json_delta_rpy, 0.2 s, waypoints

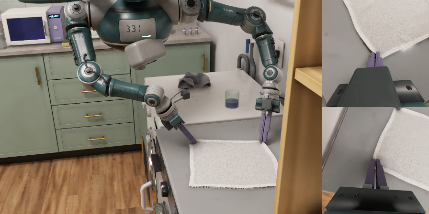R 251 160 21, -8 57 -82, 99 14 0, 4. L 294 402 22, 43 -27 -86, -53 -85 0, 3. Camera 1396 -93 661, -91 12 -40, 14 99 -4

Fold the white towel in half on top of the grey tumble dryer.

{"right": {"position": {"x": 1.4, "y": 0.2, "z": 41.0}, "rotation": {"roll": -0.1, "pitch": 0.0, "yaw": 0.0}, "grip": 0.00}, "left": {"position": {"x": 2.1, "y": -0.4, "z": 40.9}, "rotation": {"roll": -0.3, "pitch": -0.4, "yaw": -0.5}, "grip": 0.00}}
